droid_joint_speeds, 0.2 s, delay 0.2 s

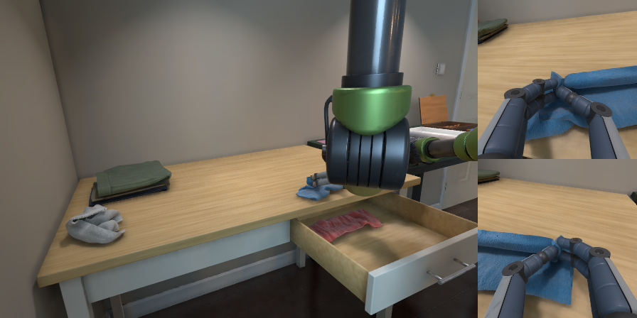R joints 20 -7 80 71 -77 -4, 545 -196 860, 88 30 -37, 37 -92 13, 0, tips 0 -7 142, 12 7 145, -12 8 144. L joints -48 -8 84 -47 -21 150, 496 -30 860, 88 22 -42, 14 -97 -21, 0, tips 0 6 142, 12 -8 145, -12 -7 144. Torso joints 721. Base. Camera -201 533 1184, 90 -36 -26, -38 -92 -5

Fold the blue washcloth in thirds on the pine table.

[0.09, -0.03, 0.07, -0.02, -0.09, 0.00, 0.78, 0.000, -0.014, -0.004, 0.000, 0.012, 0.002, 0.000, 0.012, 0.002, -0.06, -0.06, 0.08, -0.05, -0.06, 0.07, 0.79, 0.000, 0.009, 0.000, 0.000, -0.004, 0.002, 0.000, -0.011, 0.001, 0.000, 0.000, 0.000, 0.00]
